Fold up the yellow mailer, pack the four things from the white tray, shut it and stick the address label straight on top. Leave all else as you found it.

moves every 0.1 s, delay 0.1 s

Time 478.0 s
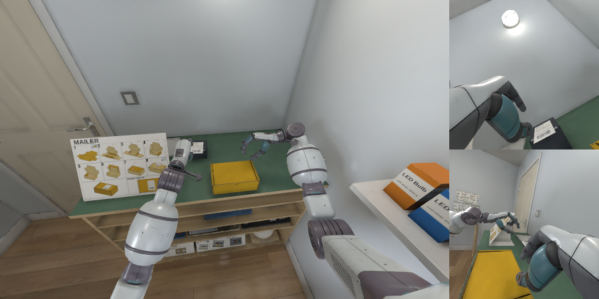C538 R535627407445581478419457540029t521533653i530583654m506583655e590635308 L458623409503561579505579439016t521467653i523417655m509446593e429657250

hold
L500507501e493499499
L500516502e489499498
L500526504500501500500
R500500500 L501530506
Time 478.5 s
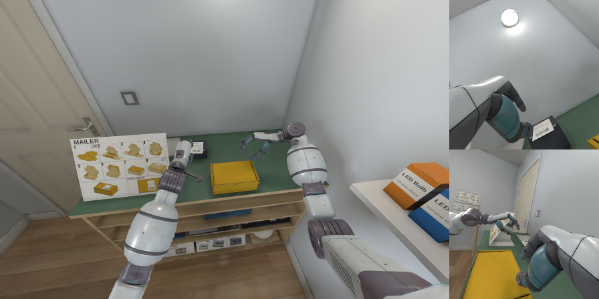C538 R535627407445581478419457540029t521533653i530583654m506583655e590635307 L458627410503561579505579439016t521467653i523417655m509446593e426657249

L501532510
L501530513
L501526516
L501519518
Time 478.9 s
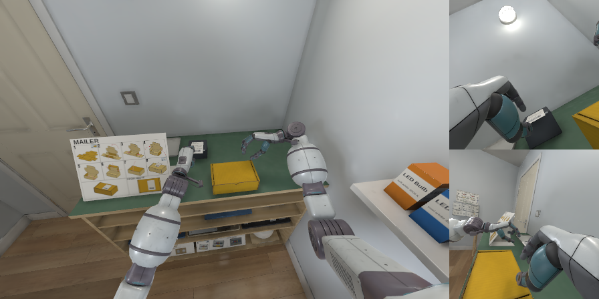C538 R535626407445581478419457540029t521533653i530583654m506583655e590635307 L458639414504561579505579439016t521467653i523417655m509446593e431658249

L501511518
L501505517
L501501516
L501501516
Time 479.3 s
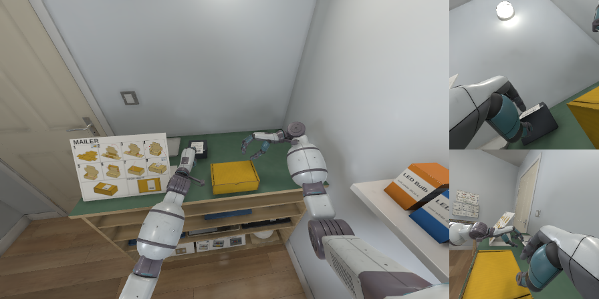C538 R535626407446581478419457540029t521533653i530583654m506583655e590635307 L459643421504561579505579439016t521467653i523417655m509446593e434657255

L501501514
L501499512
L501500510
L501499510
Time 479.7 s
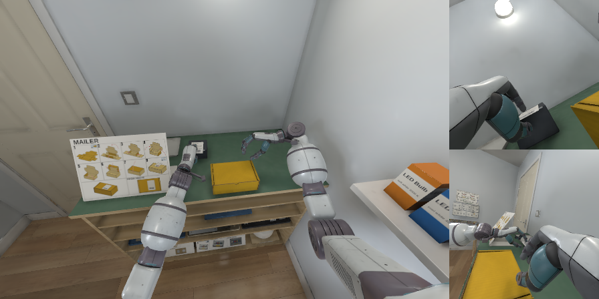C538 R535627407445581478419457540029t521533653i530583654m506583655e590635307 L459644427504561579505579439016t521467653i523417655m509446593e436655259

hold
L500499503
L500501500
hold
